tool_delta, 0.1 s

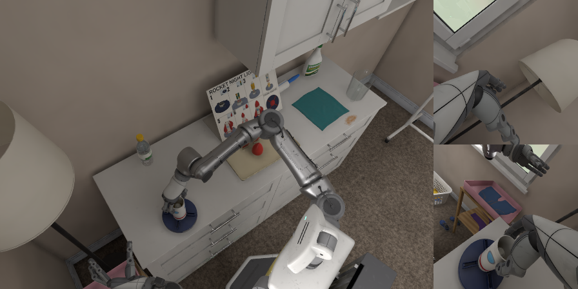R -141 1190 498, 0 100 0, -66 0 -75, 53, tips 13 15 134, 26 85 136, 7 85 136, -11 43 71. L -318 1014 253, -49 -5 87, 87 3 49, 104, tips 9 10 133, 25 -112 135, 7 -113 135, -11 -113 131. Base. Camera 1333, 2 83 56, 100 -2 0

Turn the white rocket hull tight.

R500499500500500504484t501516497i499493499m500492497r500500498 L500500500500500500500 B500500500
